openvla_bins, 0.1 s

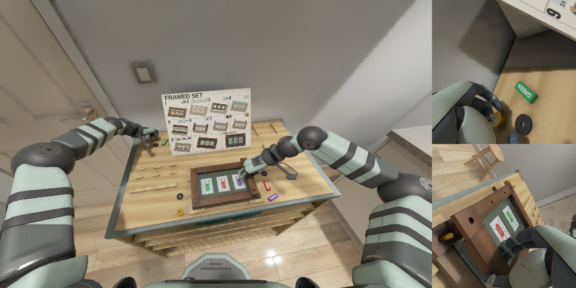R 136 128 594, -2 55 83, -99 12 -11, 25, tips 12 21 104, 20 59 105, 6 58 105, -9 36 47. L -334 -13 773, 0 69 73, -35 68 -64, 23, tips 13 -15 90, 13 -65 91, 5 -36 62, -9 -34 55. Base. Head 0 47. Camera 1449, 0 -68 -73

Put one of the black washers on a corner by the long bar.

128 128 128 128 128 128 30 128 128 128 128 128 128 128 128 128 128 128 128 128 128 128 128 128 128 59 128 135 129 127 122 130 128 127 130 128 128 130 128 128 128 128 128
